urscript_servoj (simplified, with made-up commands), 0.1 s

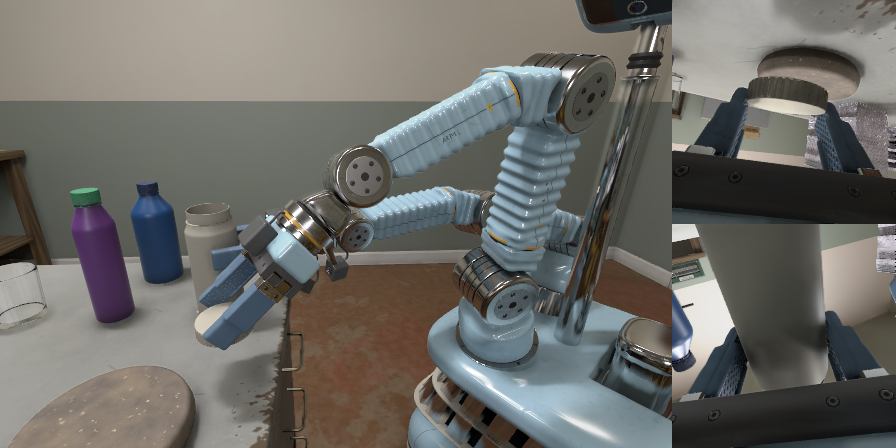R joints -74 86 3 27 -19 -4 12, 276 643 111, 21 98 0, -98 21 0, 69. L joints 62 -23 -12 118 -25 16 18, 141 693 90, 19 75 -64, -97 24 -1, 63. Torso joints 209. Camera -192 785 312, 74 -58 -34, -62 -79 0
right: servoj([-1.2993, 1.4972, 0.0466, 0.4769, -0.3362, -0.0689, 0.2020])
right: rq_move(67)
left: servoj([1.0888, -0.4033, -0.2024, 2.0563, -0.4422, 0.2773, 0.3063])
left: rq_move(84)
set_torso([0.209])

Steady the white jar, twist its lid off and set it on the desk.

right: servoj([-1.2995, 1.4975, 0.0457, 0.4761, -0.3356, -0.0675, 0.2021])
right: rq_move(90)
left: servoj([0.9340, -0.3762, -0.3820, 2.1398, -0.4165, 0.1450, 0.1771])
left: rq_move(109)
